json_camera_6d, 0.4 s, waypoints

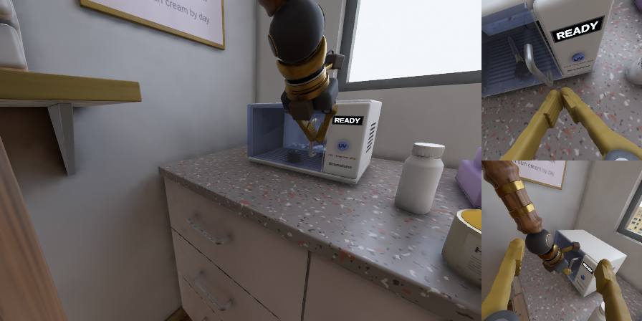R 162 -194 120, -26 -20 94, 96 -4 26, 100. L 167 -57 390, 44 57 69, 76 19 -63, 0. Camera 189, -1 -96 -28
{"right": {"position": [0.162, -0.194, 0.120], "rotation": [0.017, -0.980, -0.199, 0.964, -0.037, 0.262], "gripper": 0.100}, "left": {"position": [0.167, -0.057, 0.390], "rotation": [0.488, -0.800, 0.350, 0.755, 0.186, -0.628], "gripper": 0.000}}

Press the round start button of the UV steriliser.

{"right": {"position": [0.162, -0.194, 0.120], "rotation": [0.015, -0.980, -0.199, 0.964, -0.038, 0.262], "gripper": 0.100}, "left": {"position": [0.228, -0.032, 0.405], "rotation": [0.471, -0.814, 0.340, 0.757, 0.175, -0.630], "gripper": 0.000}}
